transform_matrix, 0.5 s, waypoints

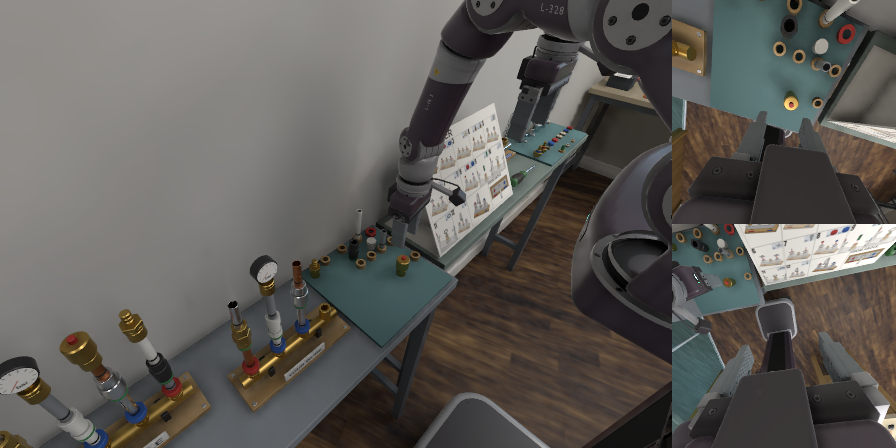R 327 -126 383, 0 0 -100, 0 -100 0, 94. L 433 73 151, 0 0 -100, 15 -99 0, 47. Base. Camera 124 585 677, 54 -53 -65, -69 -72 1
right matrix: 1.000 0.000 -0.001 0.327 0.000 -1.000 -0.001 -0.126 -0.001 0.001 -1.000 0.383; gripper: 0.094
left matrix: 0.988 0.154 -0.005 0.433 0.154 -0.988 0.003 0.073 -0.004 -0.004 -1.000 0.151; gripper: 0.047
base: 0.000 0.000 0.000

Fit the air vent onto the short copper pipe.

right matrix: 1.000 0.001 -0.001 0.327 0.001 -1.000 -0.001 -0.126 -0.001 0.001 -1.000 0.383
left matrix: 1.000 0.003 0.000 0.432 0.003 -1.000 0.000 0.056 0.000 0.000 -1.000 0.099
base: 0.000 0.000 -0.001
